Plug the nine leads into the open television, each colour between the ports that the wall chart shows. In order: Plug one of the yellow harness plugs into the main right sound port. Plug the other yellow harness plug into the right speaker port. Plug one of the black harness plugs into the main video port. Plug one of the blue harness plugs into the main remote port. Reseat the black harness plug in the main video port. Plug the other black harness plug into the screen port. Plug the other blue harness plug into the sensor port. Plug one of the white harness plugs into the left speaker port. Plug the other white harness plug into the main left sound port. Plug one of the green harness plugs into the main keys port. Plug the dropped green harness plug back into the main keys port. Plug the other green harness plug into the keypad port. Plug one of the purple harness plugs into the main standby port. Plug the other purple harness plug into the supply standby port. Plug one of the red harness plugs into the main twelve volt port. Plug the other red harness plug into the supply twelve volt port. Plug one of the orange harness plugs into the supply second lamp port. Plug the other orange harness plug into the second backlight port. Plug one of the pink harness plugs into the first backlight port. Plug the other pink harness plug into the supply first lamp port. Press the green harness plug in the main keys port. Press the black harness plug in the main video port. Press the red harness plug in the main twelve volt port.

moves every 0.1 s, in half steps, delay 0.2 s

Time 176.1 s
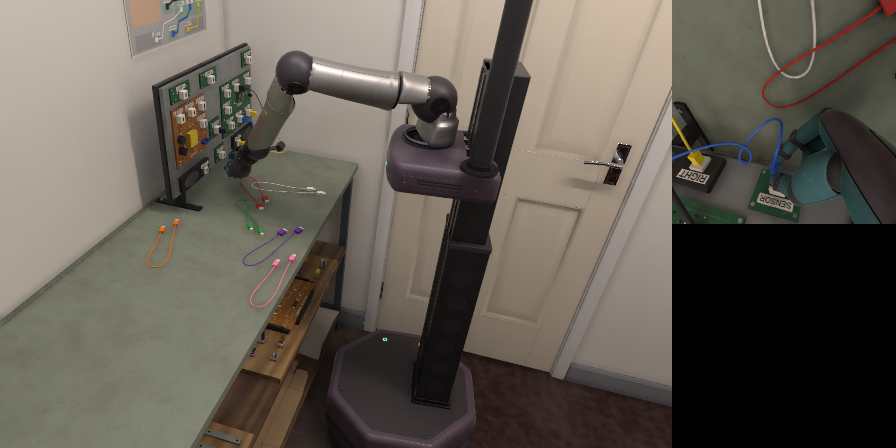C533 R425685630442504582503600497000t511535625i520555626m506545563r490543555l478542550e483589538

Rt508515496i502485495
hold
hold
R505500503496502507500t503516495i503484494
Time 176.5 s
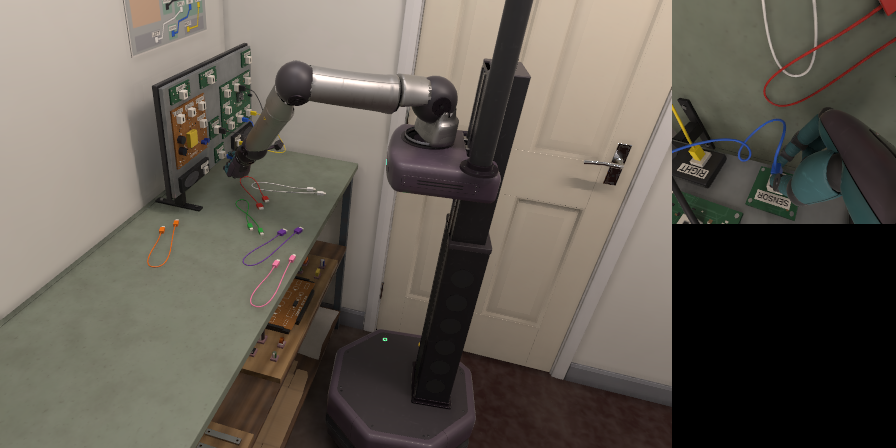C533 R425685629442505582504600497002t515534625i516557627m506545563r490544555l478542550e483590536

R506502505490504516500
R506500505486504523500
R503498503485504525500
R501498502489502520500
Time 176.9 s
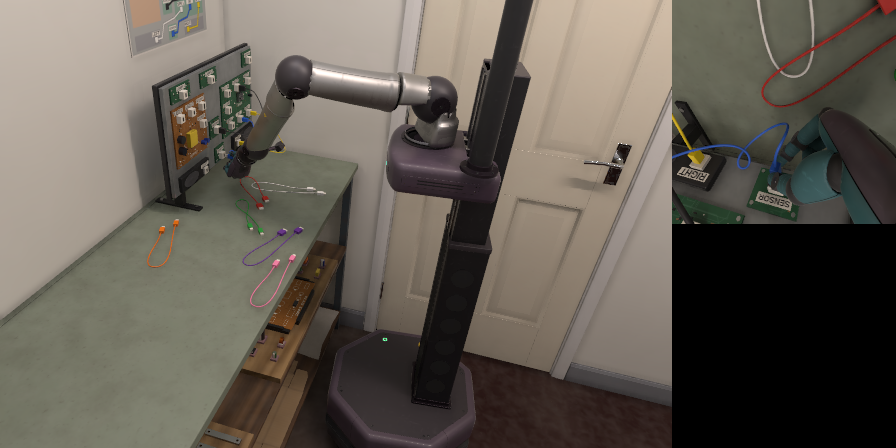C533 R425685630444504582498600493002t516534625i516556627m506545563r490544555l478542550e483585543

R498498501
R496498501
R494498502t501516495
R494498502
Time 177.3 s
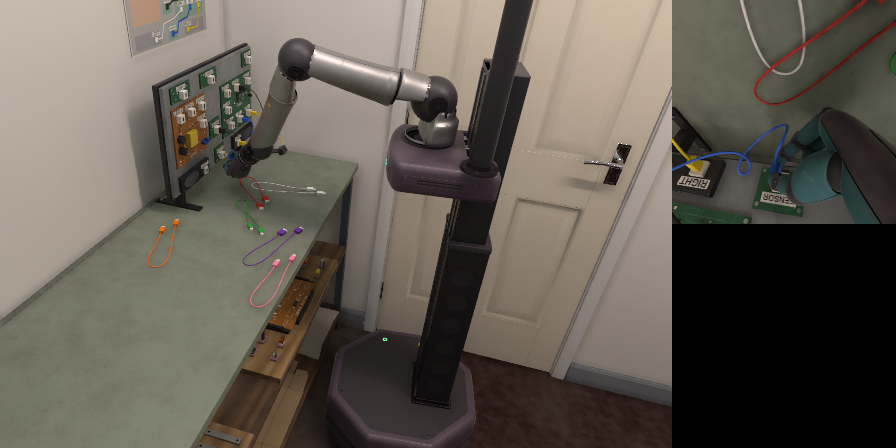C533 R425685630444503583489599489002t516534625i516556627m506545563r490544555l478542550e483581552

R495498504
R493498504499500498500
R493496504501500496500
R491496505502498493500t502517494i503482493
